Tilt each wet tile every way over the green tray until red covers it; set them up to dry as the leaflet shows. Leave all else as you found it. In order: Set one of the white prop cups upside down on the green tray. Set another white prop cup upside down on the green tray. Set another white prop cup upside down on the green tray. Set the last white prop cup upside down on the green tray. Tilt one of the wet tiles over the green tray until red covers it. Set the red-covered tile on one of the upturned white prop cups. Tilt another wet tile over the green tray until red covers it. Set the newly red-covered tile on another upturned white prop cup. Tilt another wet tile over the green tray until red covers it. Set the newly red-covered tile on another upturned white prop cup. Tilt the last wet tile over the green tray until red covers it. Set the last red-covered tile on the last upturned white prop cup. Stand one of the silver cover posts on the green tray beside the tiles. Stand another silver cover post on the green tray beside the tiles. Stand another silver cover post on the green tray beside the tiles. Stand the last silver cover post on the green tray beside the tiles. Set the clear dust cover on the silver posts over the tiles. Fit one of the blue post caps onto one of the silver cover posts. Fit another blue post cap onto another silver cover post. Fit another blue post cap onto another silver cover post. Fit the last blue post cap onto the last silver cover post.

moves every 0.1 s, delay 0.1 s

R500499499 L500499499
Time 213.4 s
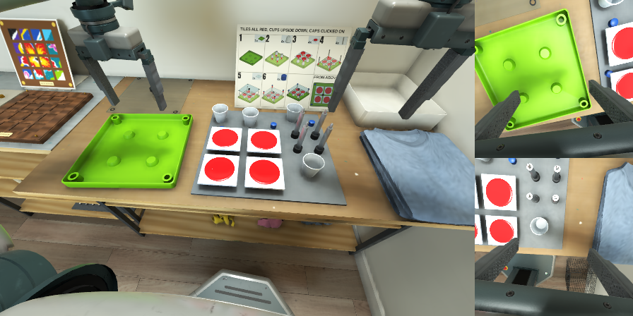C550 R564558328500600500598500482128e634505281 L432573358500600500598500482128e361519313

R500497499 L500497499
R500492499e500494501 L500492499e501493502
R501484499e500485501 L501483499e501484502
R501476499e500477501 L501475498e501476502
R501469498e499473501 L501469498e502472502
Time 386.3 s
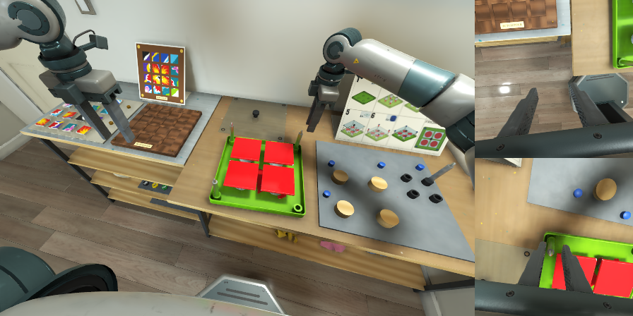C550 R568611379500600501481501402030e620556311 L418587341500600500598500481060e348525294

R580497470
R579498471
R580498471
R580498471
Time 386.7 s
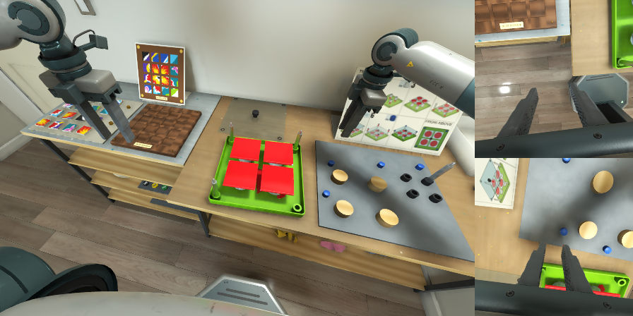C550 R595609369500600501481501402030e636555295 L418587341500600500598500481060e347525294

R580499470
R580499470
R580498471
R580498471
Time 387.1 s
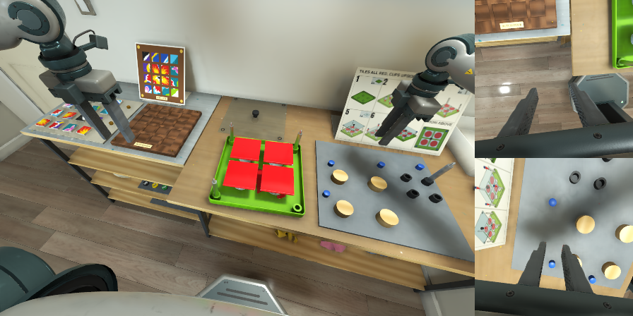C550 R622609359500600500481500402030e649555278 L418587341500600500598500481060e347525294

R580498471
R579499471
R577499472
R572500473
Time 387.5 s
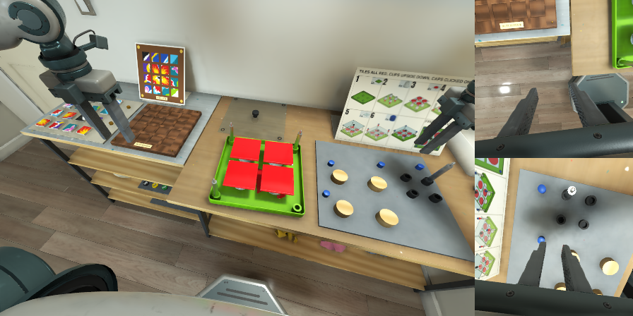C550 R650609349499600500481500402030e655555265 L418587341500600500598500481060e347525295

R557506479
R539511485e504499490
R520510492
hold
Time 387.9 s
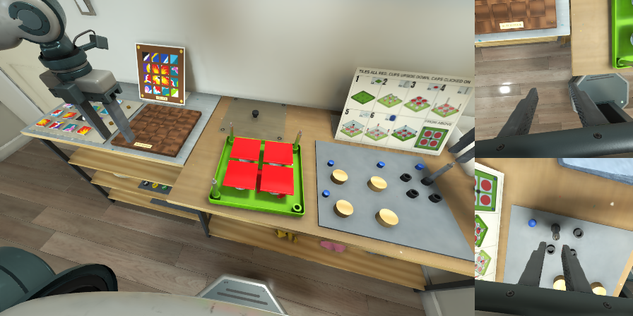C550 R671611341499600500481500402030e658555258 L418586341500600500598500481060e347525295

hold
hold
hold
hold
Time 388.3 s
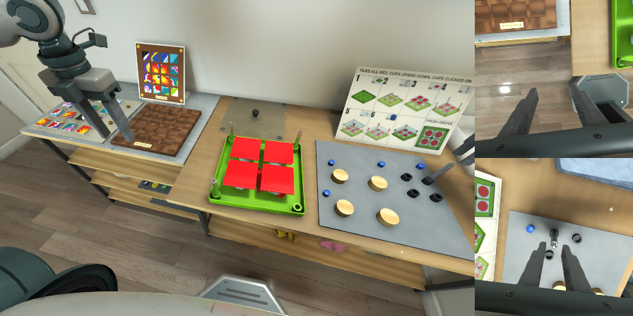C550 R673611340500600500481500402030e658553257 L418586341500600500598500481060e347524295

hold
R498499500
hold
hold
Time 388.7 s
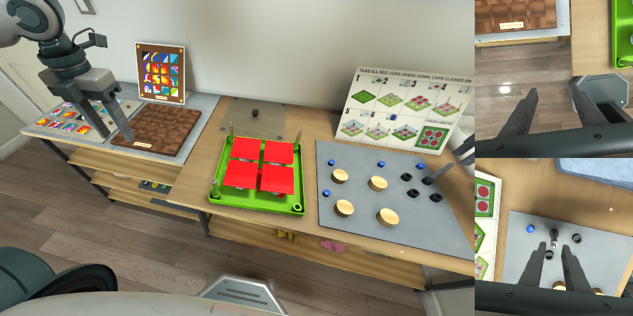C550 R673611340500600500481500402030e658553257 L418586341500600500598500481060e347524295

hold
R499499499
hold
R499501499
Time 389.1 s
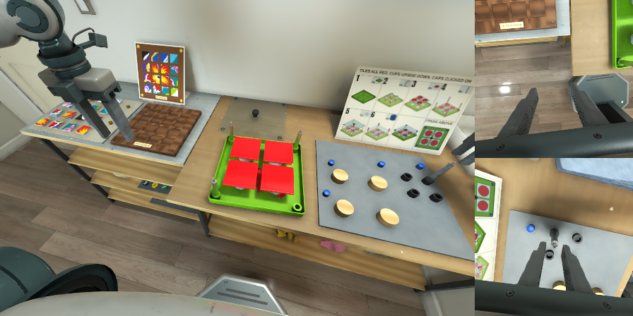C550 R673611340500600500481500402030e658554257 L418586341500600500598500481060e347524295

R499510498
R500521497
R500533497
R500538499
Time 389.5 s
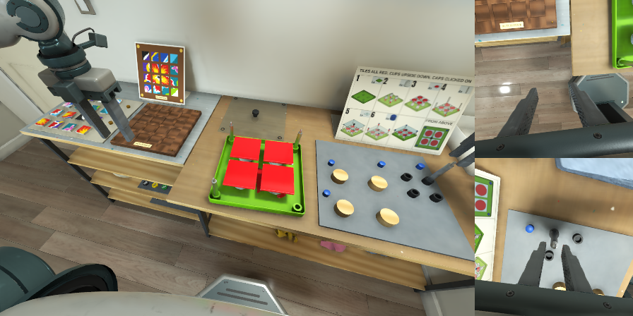C550 R673615340500600500481500402030e658555256 L418586341500600500598500481060e347524295

R499533499
R499524499
R499512499
hold
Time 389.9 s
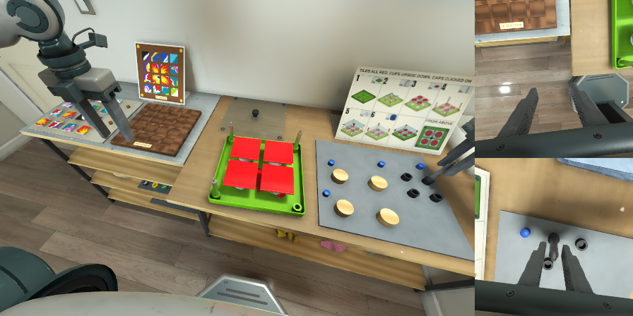C550 R673626340500600500481500402030e658559256 L418586341500600500598500481060e347524295

hold
hold
R500499499500500500477
hold
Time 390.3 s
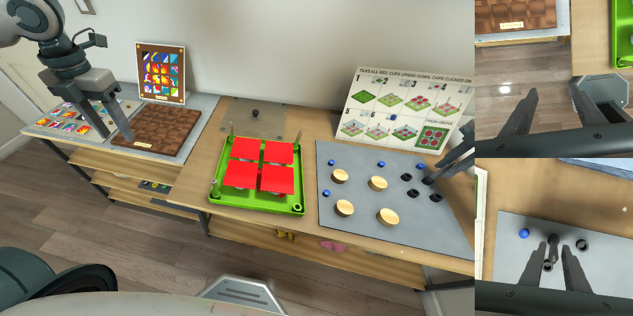C550 R673628340500600500481500402030e658559256 L418586341500600500598500481060e347524295

hold
hold
R499497499
R499489499
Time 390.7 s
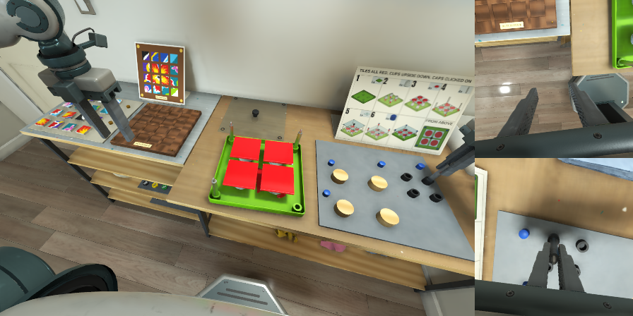C550 R673628340500600500481500402015e658559256 L418586341500600500598500481060e347524295

R498479499
R493469498
R484464496
R463469492
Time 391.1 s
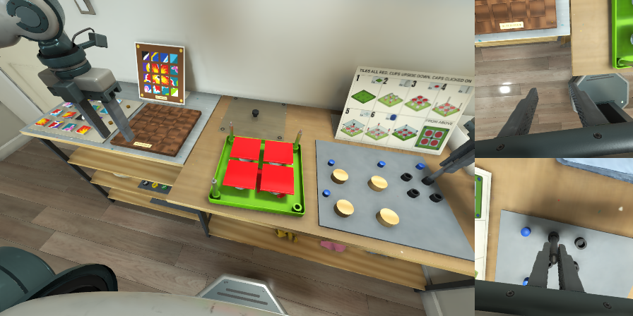C550 R672623340500600500481500402015e658558255 L418586341500600500598500481060e347524295

R443478488
R429487484
R424491483
R422493482e500499500
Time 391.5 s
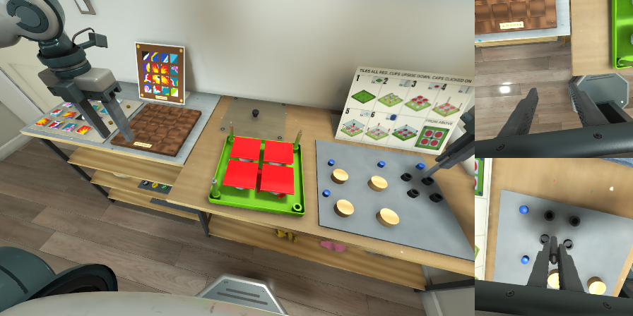C550 R656614337501600501481501402015e660555252 L418586341500600500598500481060e347524295

R421493482e498498507
R421493482e496496514
R421493483
R421493483
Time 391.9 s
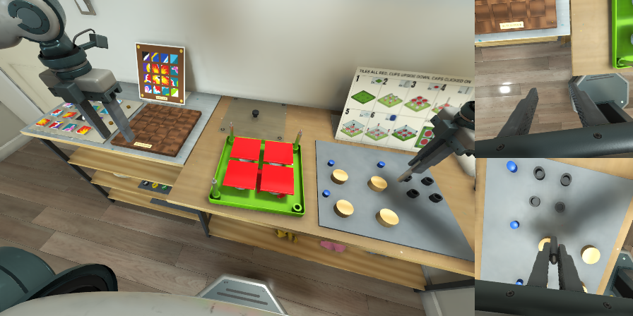C550 R629612332501600501481501402015e659555253 L418586341500600500598500481060e347524295

R421493483
R421493483
R421493483
R421493482
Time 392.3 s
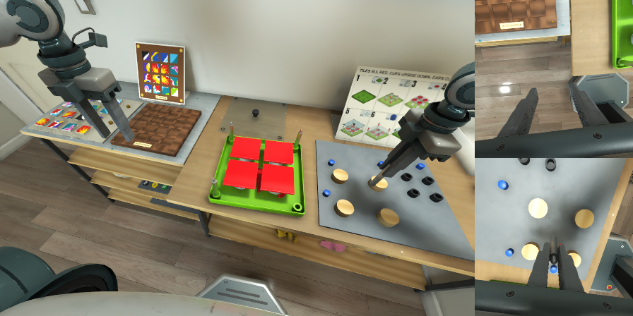C550 R603610327501600501481501402015e656554262 L418586341500600500598500481060e347524295

R421493483e471495554
R421493483
R422493483
R424494483
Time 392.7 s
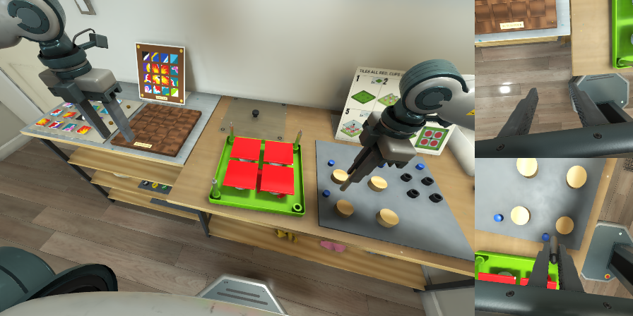C550 R576608322501600500481501402015e648554280 L418586341500600500598500481060e347524295

R430496484
R445502487
R463509491
R481509494
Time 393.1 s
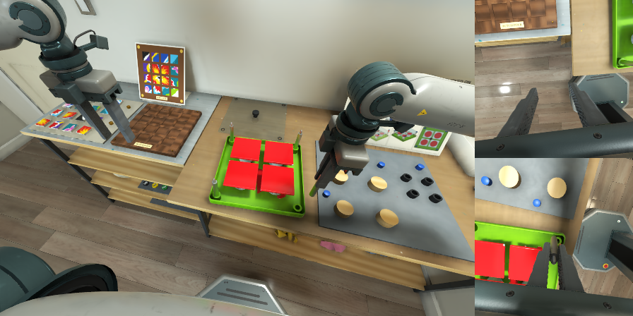C550 R552607317501600500481500402014e633553299 L418587341500600500598500481060e347525295

hold
R499501498
hold
hold
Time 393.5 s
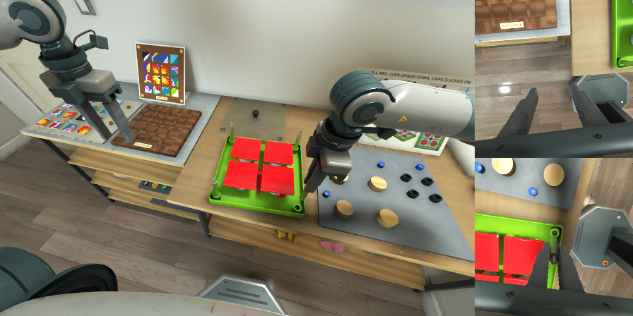C550 R547610316500600500481500402014e629555303 L418587341500600500598500481060e347525295

hold
hold
R502499499
R502499499500501500500
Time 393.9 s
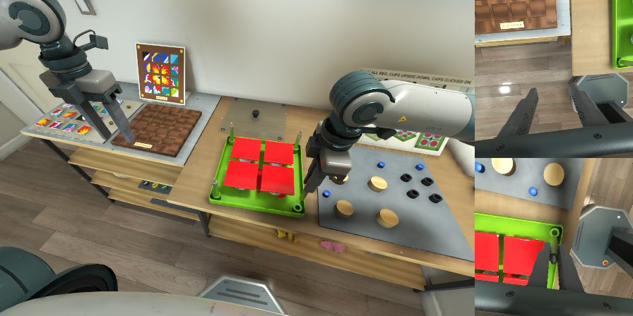C550 R546610316500600500481500402014e629555303 L418587341500600500598500481060e347525295

hold
hold
hold
R501510497e500503499
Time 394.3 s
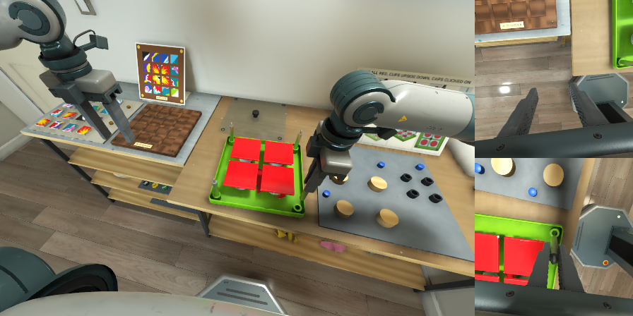C550 R547610316500600500481500402014e629555303 L418587341500600500598500481060e347525295

R501520496500499500500
R502530496
R501532498
R501528499
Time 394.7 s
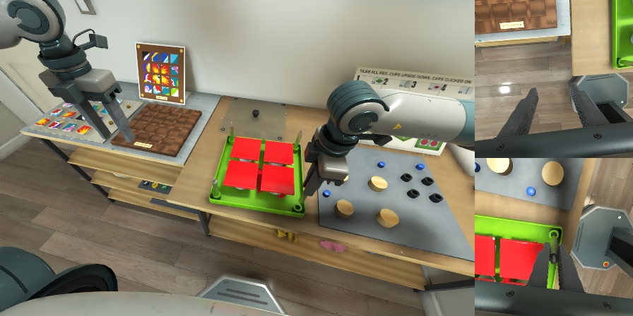C550 R547615315500600500481500402014e630557302 L418586341500600500598500481060e347524295

R501520499
R501514499501500500500
R500511498
R500507499
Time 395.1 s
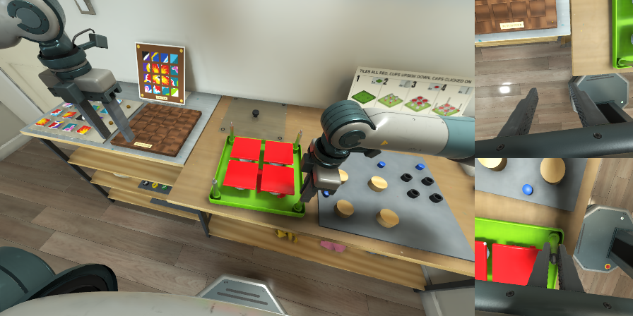C550 R547623315500600500481500402014e630563301 L418586341500600500598500481060e347524295

hold
hold
hold
R501507499
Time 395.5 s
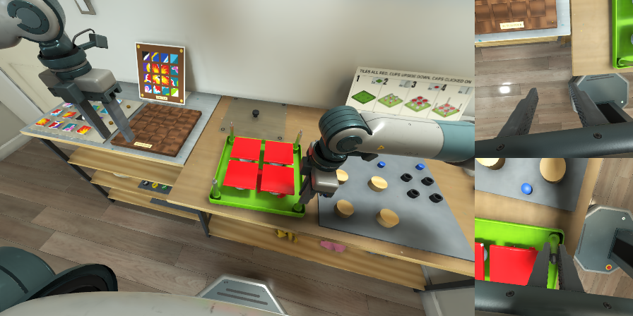C550 R547625315500600500481500402014e630565301 L418586341500600500598500481060e347524295

R501514499
R501514498
R501507498500500500516
hold
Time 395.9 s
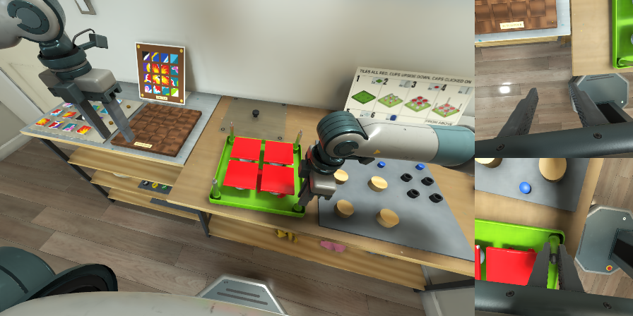C550 R547629315500600500481500402014e630567300 L418586341500600500598500481060e347524295

hold
hold
R500498499
R500488499
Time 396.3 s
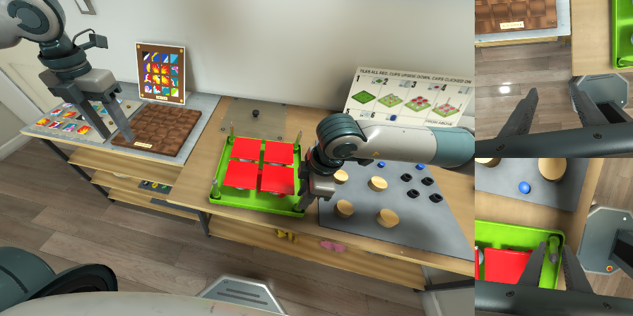C550 R547629315500600500481500402030e630568300 L418586341500600500598500481060e347524295

R500475500
R501459500
R500450504501501501500
R495455523503507503500e498470505
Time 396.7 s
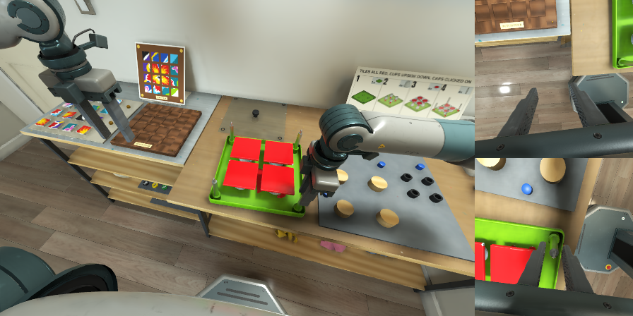C550 R547623315500600500481500402030e630563301 L418586341500600500598500481060e347524295

R490467546505513505500
R485481566506518507500
R484491575508520508500
R483496579509521508500
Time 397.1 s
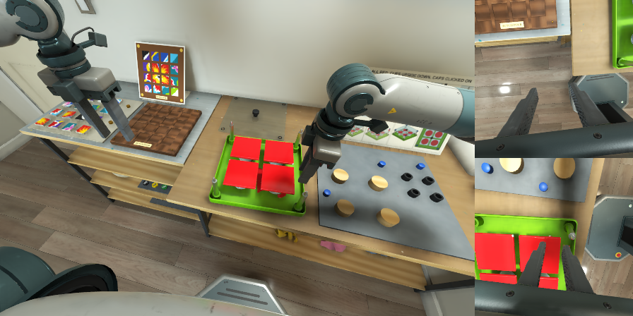C550 R544609328496600505469503405030e628555304 L418585341500600500598500481060e347524295

R484498580510522508526
R483498580510522509500
R484498580510522509500e476505517
R485498580510522509500
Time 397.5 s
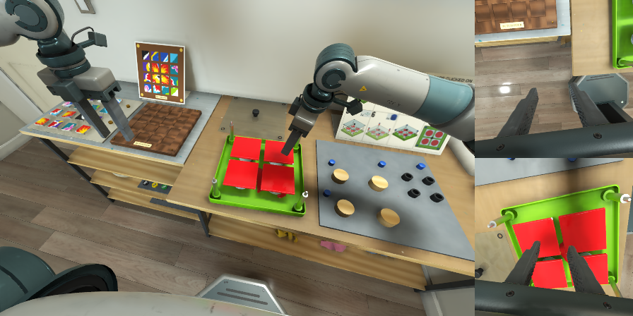C550 R538608356489598516446508416057e621557309 L418585341500600500598500481060e347524294

R485498580510522508500
R485498580510522508500
R484498581510522508500
R485498581510522509500
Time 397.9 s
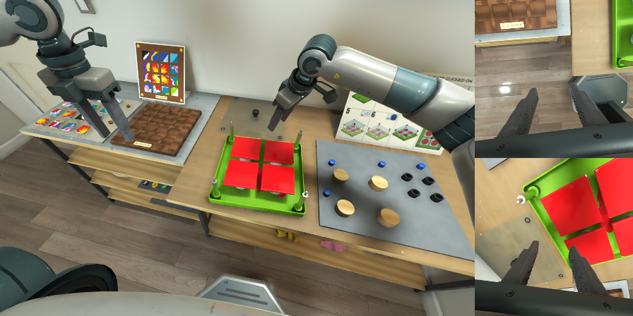C550 R533607383486595529425509434056e612558316 L418585341500600500598500481060e347524294

R485498581511522509500
R486498580511522508500
R486498579511522508500
R486498577510522508500
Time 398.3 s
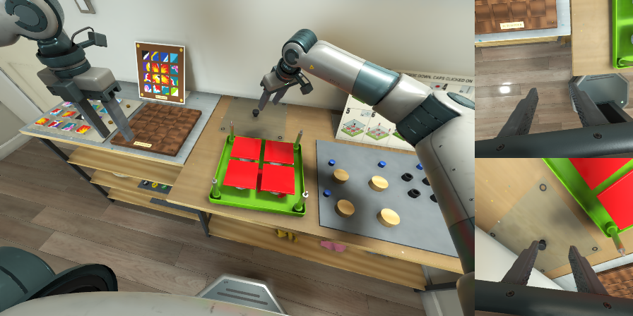C550 R528607412486589542410506457056e597560323 L418585341500600500598500481060e347524294

R487500571509520507500
R491505554508516506500
R495511536506511503500
R499510518504506502500
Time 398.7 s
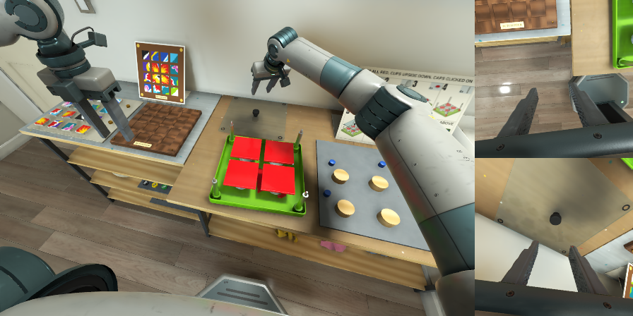C550 R524607436490584553402501479056e577560329 L418586341500600500598500481060e348524294

R500506507
hold
hold
hold
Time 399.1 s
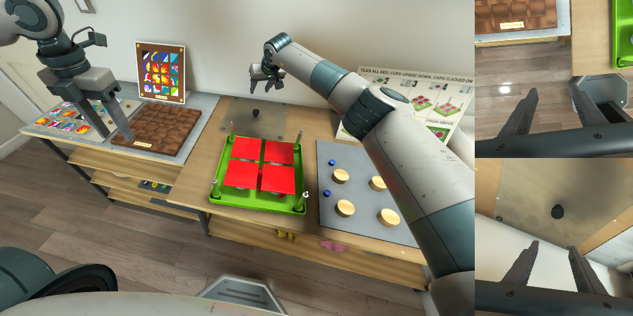C550 R524610441491582556401500484056e572561329 L418585341500600500598500481060e348524294

hold
hold
hold
hold
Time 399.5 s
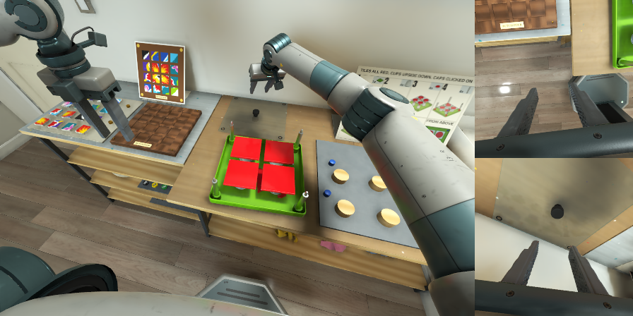C550 R524610441491582556401500484056e573561329 L418585341500600500598500481060e348524294

hold
R500509500
R500522502
R500539504
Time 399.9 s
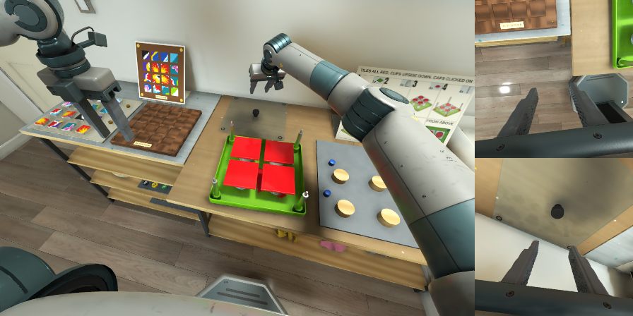C550 R524610441491582557401500484056e572562329 L418585341500600500598500481060e348524294

R499550506
R499551506501500500500
R500546505
R500540503
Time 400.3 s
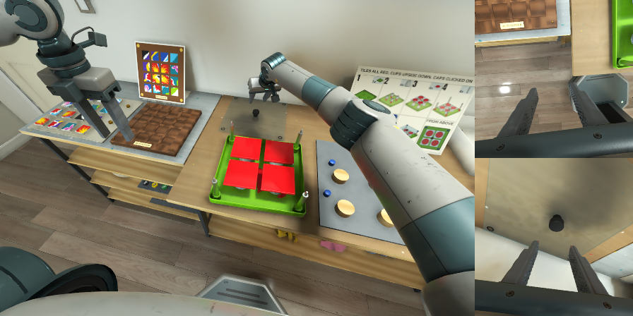C550 R523626444491582556401500484056e567569329 L418585341500600500598500481060e348524294

R501536502
R500528501
R500521500
R501511499
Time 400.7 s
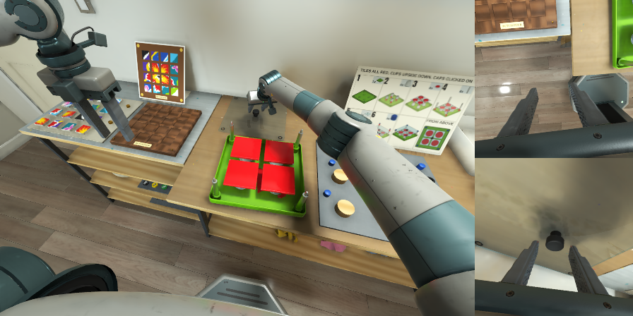C550 R523639445491582557401500484056e562575328 L418585341500600500598500481060e348524294

hold
hold
hold
hold
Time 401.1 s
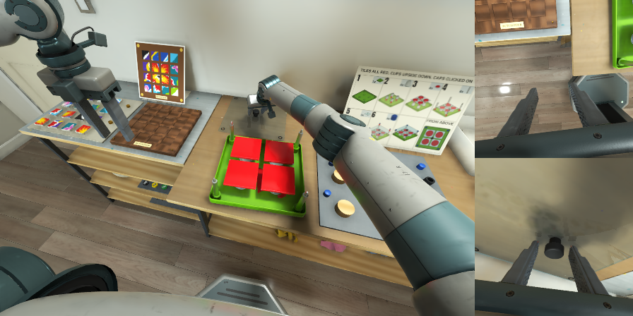C550 R523643446491582557401500484056e560577328 L418585341500600500598500481060e348524294

hold
hold
R501498497
hold
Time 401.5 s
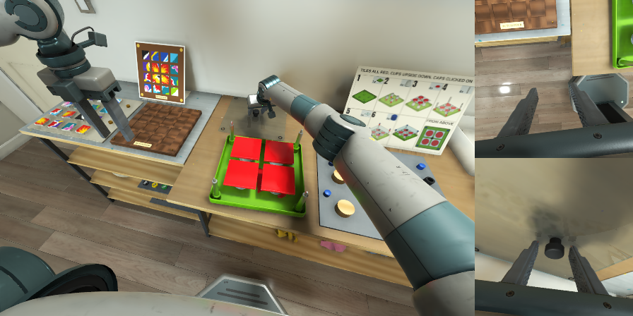C550 R523643446491582557401500484056e560577328 L418585341500600500598500481060e348524294

hold
hold
R500498498500500500464
hold
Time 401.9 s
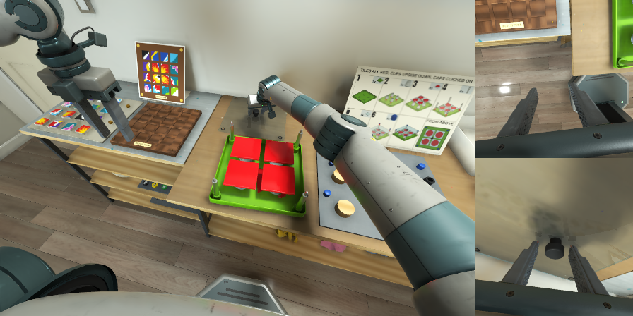C550 R523642446491582557401500484056e560577328 L418585341500600500598500481060e348524294

hold
hold
R501497498
R501490498
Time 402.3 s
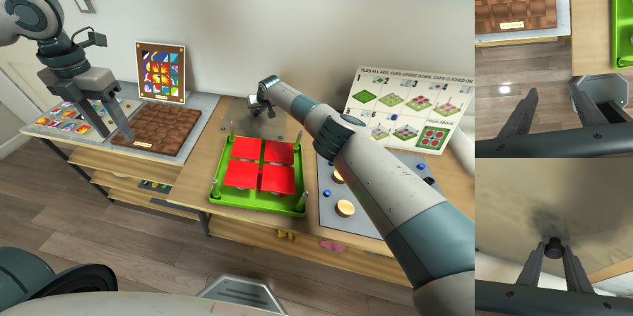C550 R523642446491582557401500484033e560577328 L418585341500600500598500481060e348524294

R501479497
R501463497
R501451495
R501440491
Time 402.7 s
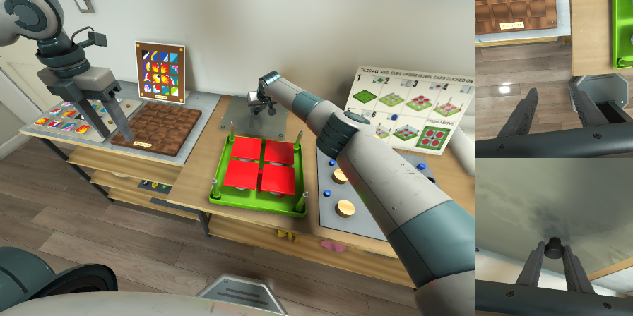C550 R523638445491582557401500485033e562574328 L418585341500600500598500481060e348524294

R501436485
R500435478
R500439470500499501500
R500446460
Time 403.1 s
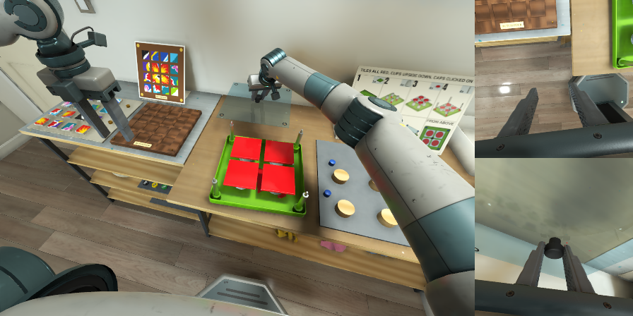C550 R523617441492582557401500485033e572565329 L418585341500600500598500481060e348524294

R500454451500498500500
R500464443
R500474438
R499485435
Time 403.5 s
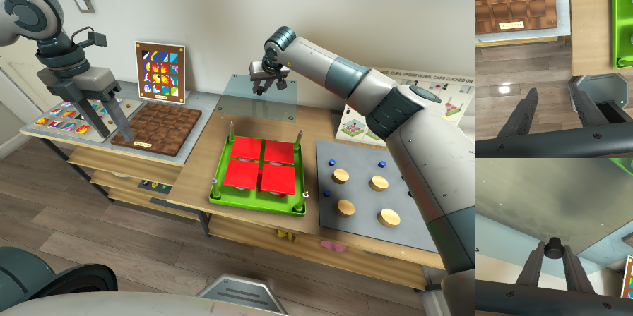C550 R522601427491582557401501483033e586559326 L418585341500600500598500481060e347524294

R499492433500498501500
R499499432
R500503432
R499506432499499500500
